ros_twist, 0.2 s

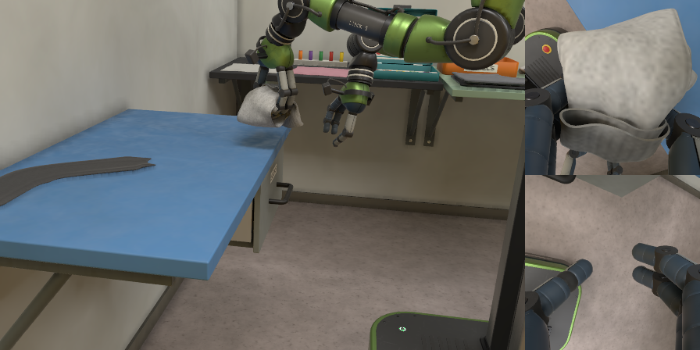R 376 -126 799, 37 -24 -90, 35 -86 37, 36, tips 0 -27 146, 12 26 147, -12 26 147. L 506 44 891, 0 0 -100, 80 -60 0, 15, tips 0 16 145, 12 -15 146, -12 -17 147. Base. Camera 327 1201 1127, 16 -93 -32, -98 -18 3

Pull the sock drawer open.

right_twist: {linear: {x: 0.045, y: 0.107, z: -0.096}, angular: {x: -0.53, y: -0.34, z: 1.06}}
right_gripper: {position: 0.036}
right_thumb: {thumb_x: 0.000, thumb_y: 0.000, thumb_z: 0.000}
right_index: {index_x: 0.000, index_y: 0.000, index_z: 0.000}
right_middle: {middle_x: 0.000, middle_y: 0.000, middle_z: 0.000}
left_twist: {linear: {x: 0.000, y: 0.000, z: 0.000}, angular: {x: 0.00, y: 0.00, z: 0.00}}
left_gripper: {position: 0.013}
left_thumb: {thumb_x: 0.000, thumb_y: 0.000, thumb_z: 0.000}
left_index: {index_x: 0.000, index_y: 0.000, index_z: 0.000}
left_middle: {middle_x: 0.000, middle_y: 0.000, middle_z: 0.000}
cmd_vel: {linear: {x: 0.000, y: 0.000}, angular: {z: 0.00}}
